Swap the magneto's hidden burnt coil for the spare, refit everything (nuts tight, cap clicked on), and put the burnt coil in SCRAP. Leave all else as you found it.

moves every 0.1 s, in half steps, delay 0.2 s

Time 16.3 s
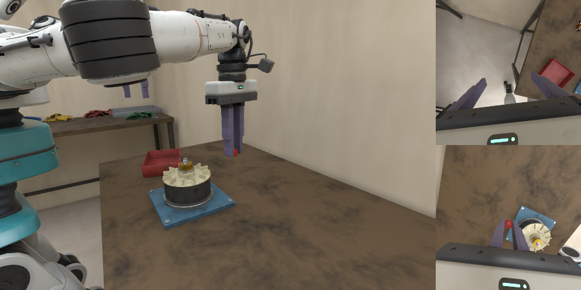C517 R512547383499600500428499431021e474489317 L413516492500600500578500438128e338448489

R596530526501502497500e527502573
R590538525e525508581
R571558518498502496500e517514570
R552568515500502496500e511518553
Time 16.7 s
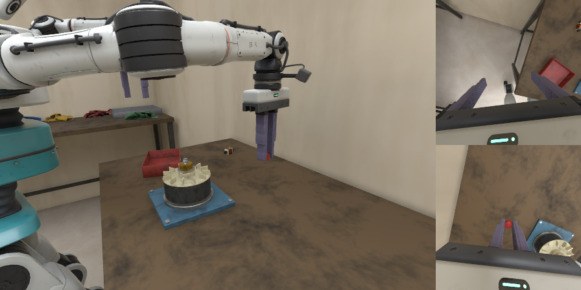C517 R532553389498600500427499432021e480488333 L413516492500600500578500438128e338448489

R529566510
R515558504
R504544500
R500528500500500500515
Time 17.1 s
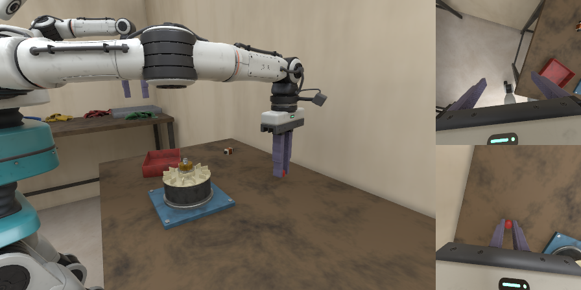C517 R542567391500600500426500432021e483492346 L413516492500600500578500438128e338448489

R498514501
hold
hold
hold
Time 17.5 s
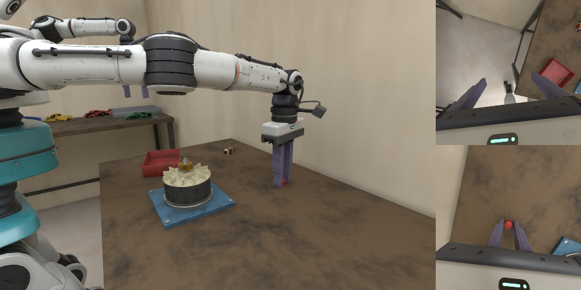C517 R542572391500600500426500432035e483495347 L413516492500600500578500438128e338448489

hold
R500480500
R498456501
R487434497500502500500
R471426492500506500509
